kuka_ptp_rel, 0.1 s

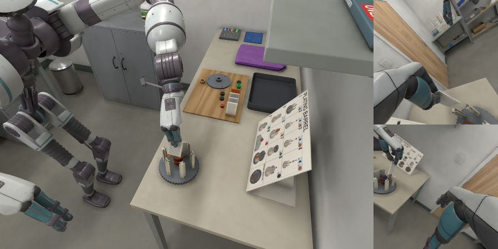R joints 26 66 35 129 72 -98 23, 515 -497 339, 0 0 -100, 100 0 0, 119, tips 21 -14 152, 30 130 154, 6 130 155. L joints 138 22 -116 98 101 -26 -3, 744 -153 263, 18 -9 -98, -29 95 -14, 0, tips 21 -49 153, 25 -66 155, 9 -56 78. Torso joints 443. Base. Camera 915 -585 844, -20 65 -73, 96 27 -2

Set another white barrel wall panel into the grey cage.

R: PTP_REL {A1 -0.03, A2 -0.11, A3 0.22, A4 -0.07, A5 0.05, A6 -0.08, A7 -0.17}
L: PTP_REL {A1 0.13, A2 -0.13, A3 -0.22, A4 0.15, A5 -0.37, A6 0.20, A7 0.48}
